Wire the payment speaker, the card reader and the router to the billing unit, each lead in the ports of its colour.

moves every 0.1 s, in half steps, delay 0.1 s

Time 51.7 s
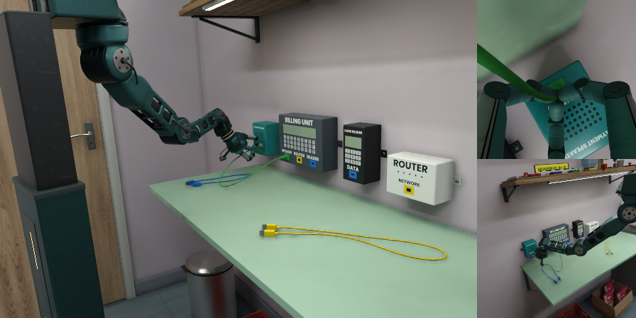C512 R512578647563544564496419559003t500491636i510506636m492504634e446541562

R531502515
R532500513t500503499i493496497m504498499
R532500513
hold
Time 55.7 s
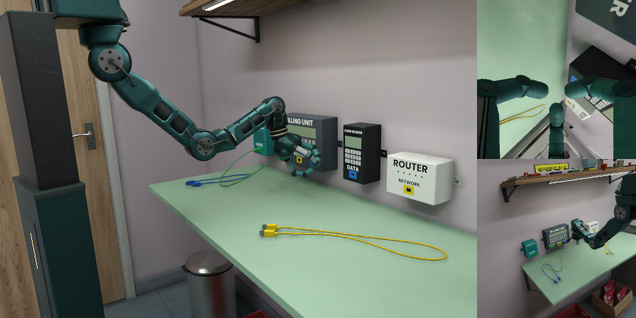C512 R560574543575562477559421481023t500480637i517510637m483510637e471547528

hold
B500500499
B500500490
B500500472
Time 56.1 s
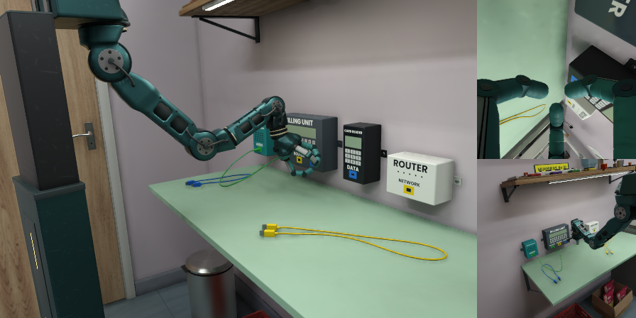C512 R560574543575562477559421481023t500480637i517510637m483510637e471547528

R502500497 B500500453
B500500440
B500500436
B500500440
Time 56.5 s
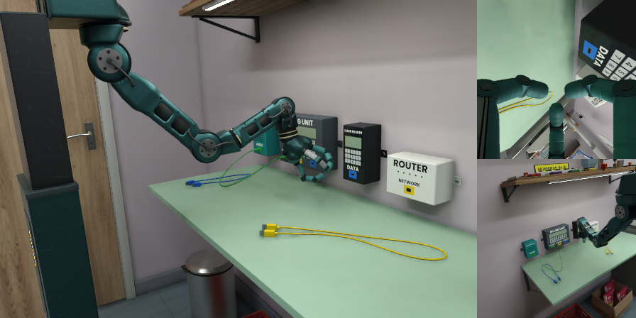C512 R566574521571562467556421473023t500480637i517510637m483510637e474547520

B500500452
B500500469
hold
R500500504
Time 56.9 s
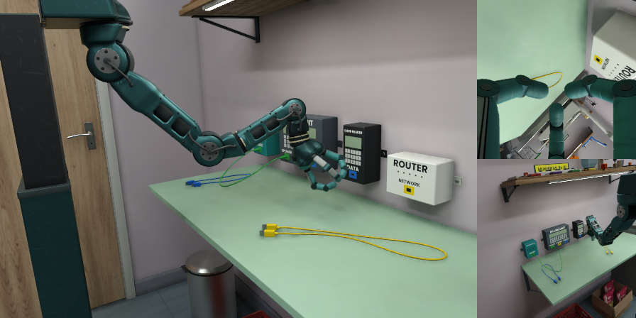C512 R569574500566562458552422466023t500480637i517510637m483510637e478547510

hold
hold
hold
hold
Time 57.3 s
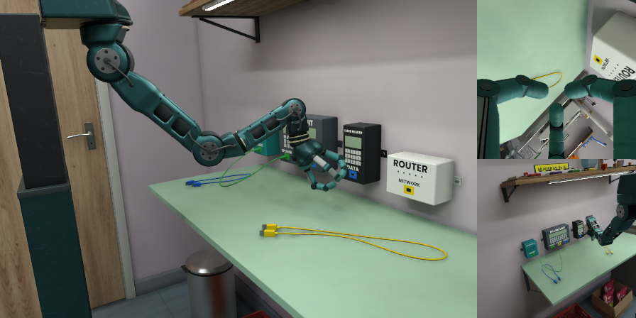C512 R568574501567562458552421467023t500480637i517510637m483510637e478547510

R497502498502508504500
R492506497504516505500
R486508496506524509500
R482510496510530511500
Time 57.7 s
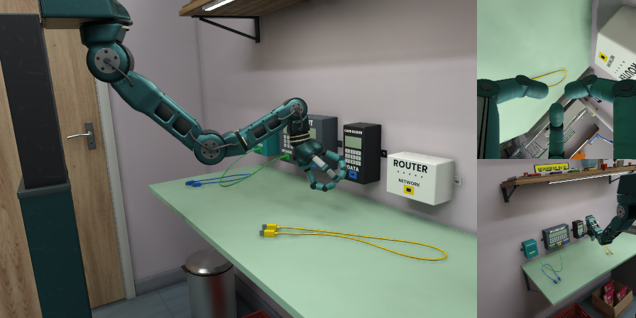C512 R568575501563564456552423463023t500480637i517510637m483510637e479546510

R480510495509534512500
R479510492509536512500
R478510493510536514500
R476510492510538514500
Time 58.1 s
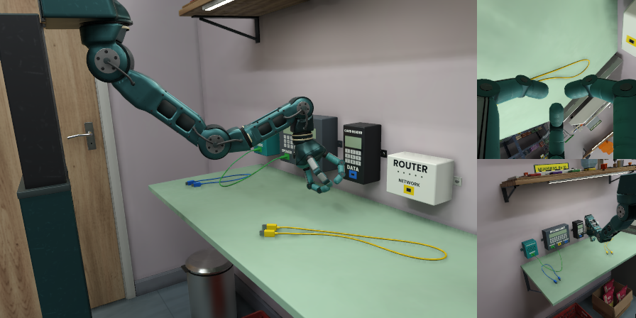C512 R563577499544572446546431444023t500480637i517510637m483510637e482542510

R476510492509538512500
R475510491509536512500
R475510491510536514500
R475510491510536514500
